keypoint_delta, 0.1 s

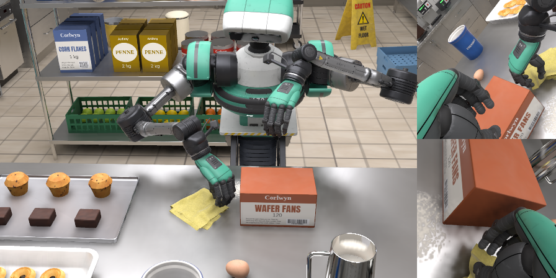R 4 834 1172, -3 100 1, 79 3 -61, 18, tips 15 30 124, 21 64 125, 4 63 125, -13 64 121, -27 65 109. L 158 657 1238, -9 99 -11, 57 14 81, 24, tips 15 -27 124, 21 -66 125, 4 -67 125, -13 -67 122, -28 -69 109. Camera 872, -2 48 88, 100 4 0

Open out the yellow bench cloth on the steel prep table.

R502501499494500503502501499t500500500i500499500m500500499r500500500l500500500 L500500500r500500500l500500500
